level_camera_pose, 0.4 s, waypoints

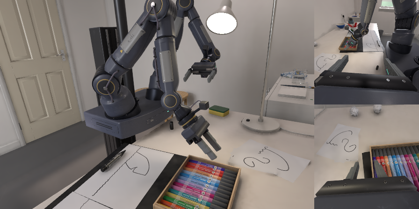R 168 381 563, 59 73 -35, -51 0 -86, 46. L 174 209 906, -51 37 -78, -83 4 56, 110. Camera 1179, -2 34 94, 100 7 0
R542595391559573465449500414046 L544552477449537422417504556110

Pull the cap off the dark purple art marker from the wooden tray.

R542598391559573465449500414046
